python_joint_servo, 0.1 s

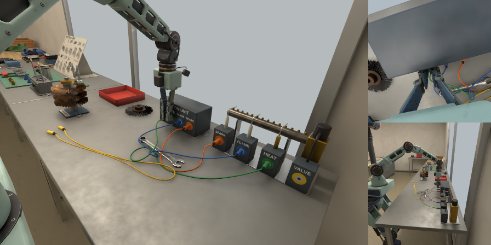R joints -36 53 -25 71 22 61 10, 599 229 58, -1 -1 -100, -1 -100 1, 10. Torso joints 367. Base. Camera 115 -306 390, 66 60 -45, 69 -72 5
arm.servo_j([-0.626, 0.929, -0.428, 1.239, 0.382, 1.062, 0.172])
arm.gripper.move(0.010)
torso.move(0.367)
base.move(0.000, 0.000, 0.000)

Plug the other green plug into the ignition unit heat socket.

arm.servo_j([-0.611, 0.943, -0.424, 1.206, 0.384, 1.046, 0.161])
arm.gripper.move(0.000)
